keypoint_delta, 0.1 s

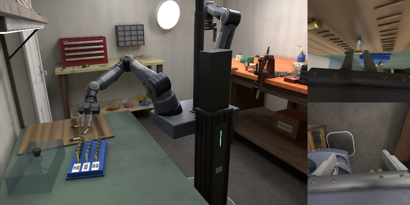R 378 139 1771, 0 100 0, 88 0 48, 110. L -372 500 1170, -6 69 -72, 100 0 -9, 23. Base. Camera 547, -1 31 95, 100 4 0

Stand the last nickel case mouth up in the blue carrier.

R500500500500500500500500500 L499506501 B500500500
